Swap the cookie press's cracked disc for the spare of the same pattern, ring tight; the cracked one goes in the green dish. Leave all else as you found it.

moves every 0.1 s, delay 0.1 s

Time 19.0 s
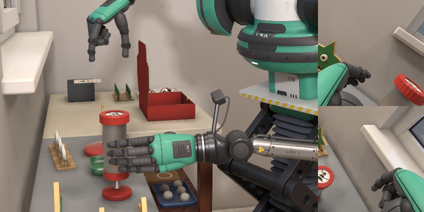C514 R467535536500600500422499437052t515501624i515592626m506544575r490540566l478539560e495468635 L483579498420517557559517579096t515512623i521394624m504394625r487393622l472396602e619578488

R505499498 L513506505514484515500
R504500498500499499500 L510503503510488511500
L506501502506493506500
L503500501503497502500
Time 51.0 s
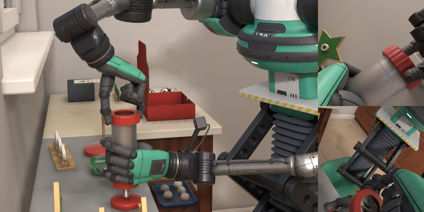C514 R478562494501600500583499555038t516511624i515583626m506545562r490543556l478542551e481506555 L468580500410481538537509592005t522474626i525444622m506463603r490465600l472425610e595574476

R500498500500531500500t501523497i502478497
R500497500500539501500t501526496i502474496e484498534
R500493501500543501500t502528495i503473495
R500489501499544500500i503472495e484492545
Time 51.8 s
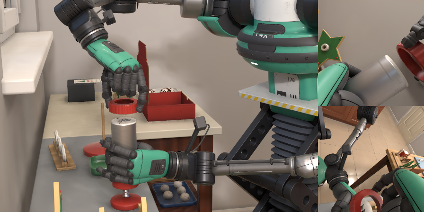C514 R478555496499600501585501447037t516511624i514583625m506545562r490543556l478542551e470502584 L468580500410481538537510592005t522474626i525444622m506463603r490465600l472425610e596575476

R501511525499544500500t501525496i503476496e504491558
R498513525499544500500t501524496i503477497e508488550
R493514523499544500500t501523496i503478497
R487514520500544500500
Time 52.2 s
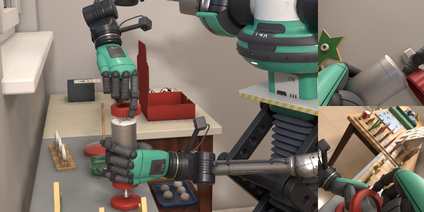C514 R478560506500600500534500406038t516511624i515583625m506545562r490543556l478542551e471498608 L468580500410481538537510592005t522474626i525444622m506463603r490465600l472425610e596575476

R484517520501543500500
R482523521502542500500t501524496i501473496e505507517 Le501500499
R479533520504538499500
R478533513503532500500
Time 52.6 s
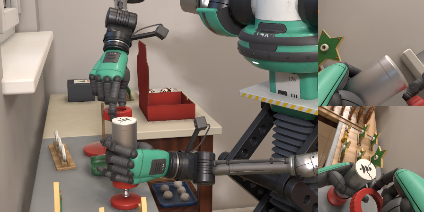C514 R472566514501600498473498404037t515513624i515585625m506545562r490543556l478542551e474496620 L468580500410481538537510592005t522474626i525444622m506463603r490465600l472425610e595574476

R480537506502520501500t501522497i502476497
R481546501502509502500
R481551499e493519483
R481552498e494520482
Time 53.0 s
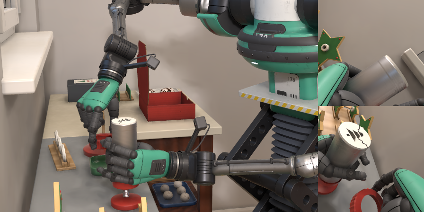C514 R463584516500600499450500413037t515512624i515584625m506545562r490543556l478542551e473503618 L468580500410481538537510592005t522474626i525444622m506463603r490465600l472425610e595575476

R486550499t501524496e495520483
R493544500e497520486
R497531500500500501500e499517491
R499517500e500510495
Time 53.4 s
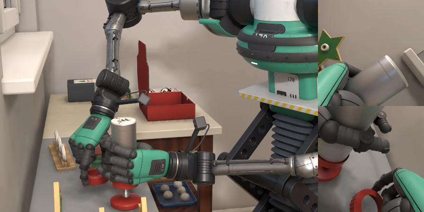C514 R458604515500600500450500413037t514512624i515584625m506545562r490543556l478542551e471511611 L468580500410481538537509592005t522474626i525444622m506463603r490465600l472425610e595575476

R500510501
R500506500
hold
hold
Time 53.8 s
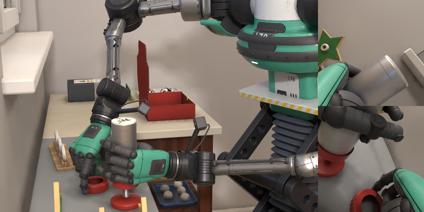C514 R458607515500600500450499413037t514512624i515584625m506545562r490543556l478542551e471514609 L468580500410481538537510592005t522474626i525444622m506463603r490465600l472425610e595574476

Rt501519497i502481498
Rt501507500i501493500
Rt500499500i500501500
Rt500499500
Rt500499500i500502500
Rt500498500i500502500
Rt500495500i500506500m500500501r500500501l500500501
Rt501492500i500508500m500499506r500497503l501498503
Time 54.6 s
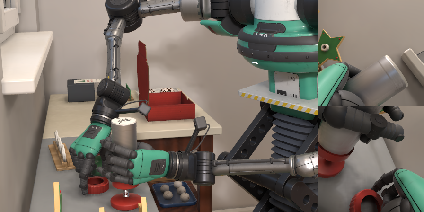C514 R458607515500600499450499413042t514509624i515586625m506545562r490543556l478542551e471515609 L468580500410481538537510592005t522474626i525444622m506463603r490465600l472425610e595574476

Ri500508500m500499508r500498506l501498506
Rt501498500i500506500m500499508r500500504l500499503
Rm500500506r500500503l501498503
Rr500500502l501498503
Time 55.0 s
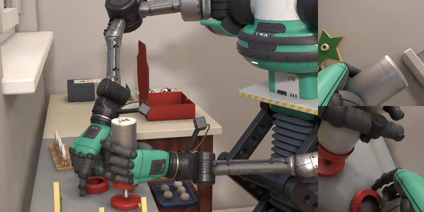C514 R458608515500600500450499413052t515502624i515594625m506543571r490541561l478540555e471515609 L468580500410481538537509592005t522474626i525444622m506463603r490465600l472425610e595574476

R500499500i501500500m500500502r500499505l501499504
R500498500t500506500i500494501
R500496500t501519500i501480501m500500498r500499500l500501499
R501489500t502531497i502468498m500500497r500500497
